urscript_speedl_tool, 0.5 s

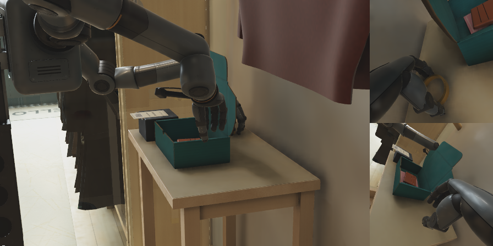R 45 367 1270, 7 97 25, 26 -26 93, 33, tips 17 22 123, 26 71 124, 6 71 124, -15 71 121. L 123 496 1736, 1 100 -1, -65 2 76, 75, tips 16 2 123, 27 -84 124, 6 -96 124, -16 -80 121. Base. Camera 511, -1 26 96, 100 3 0

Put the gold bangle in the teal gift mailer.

speedl(in_tool([0.000, 0.000, 0.000, 0.00, 0.00, 0.00]), a=5) # right
rq_move(168) # right
set_thumb([0.000, 0.000, 0.000]) # right
set_index([0.000, 0.000, 0.000]) # right
set_middle([0.000, 0.000, 0.000]) # right
set_ring([0.000, 0.000, 0.000]) # right
speedl(in_tool([0.000, -0.005, -0.057, 0.01, -0.01, 0.03]), a=5) # left
rq_move(112) # left
set_thumb([0.000, -0.010, 0.001]) # left
set_index([-0.002, 0.009, 0.000]) # left
set_middle([0.000, 0.006, 0.002]) # left
set_ring([0.000, 0.006, 0.000]) # left
set_base([0.000, 0.000, 0.000])
